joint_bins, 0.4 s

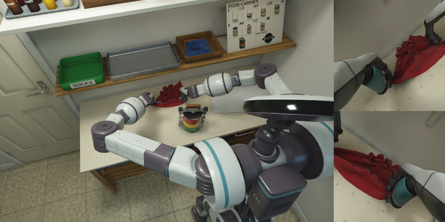R joints 96 18 -114 84 38 -55 91, 779 45 819, 2 0 -100, 100 4 2, 11, tips 22 43 151, 30 74 153, 6 76 154. L joints 93 54 -107 90 46 -29 51, 786 310 849, 8 -1 -100, -97 24 -8, 0, tips 21 -54 150, 31 -71 154, 6 -64 151. Torso joints 530. Base. Camera -142 396 2036, 57 -13 -81, -25 -97 -2

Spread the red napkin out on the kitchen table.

128 128 128 128 128 128 128 41 128 127 129 128 128 129 128 127 129 128 128 128 128 128 128 128 0 128 128 128 128 128 128 128 128 128 128 128 128 128
